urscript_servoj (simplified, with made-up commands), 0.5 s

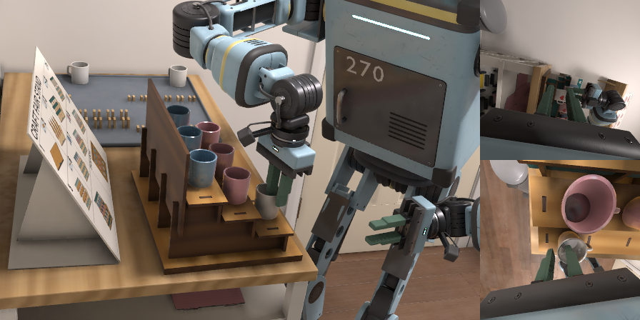R joints 101 16 -93 98 82 -88 99, 433 -22 117, -1 -4 -100, -28 -96 4, 22. L joints 59 50 -122 124 -80 -80 25, 309 138 58, 90 -43 1, -1 0 100, 24. Torso joints 462. Base. Camera 1331 519 724, -72 -51 -46, -62 77 12
right: servoj([1.7612, 0.2780, -1.6196, 1.7150, 1.4235, -1.5397, 1.7341])
right: rq_move(205)
left: servoj([1.0367, 0.8640, -2.1372, 2.1679, -1.4016, -1.4034, 0.4291])
left: rq_move(199)
set_torso([0.462])
set_base([0.000, 0.000, 0.0000])

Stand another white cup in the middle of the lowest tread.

right: servoj([1.9116, 0.3523, -1.4941, 1.8074, 1.6041, -1.6761, 1.7190])
left: servoj([1.0361, 0.8627, -2.1369, 2.1673, -1.4006, -1.4037, 0.4280])
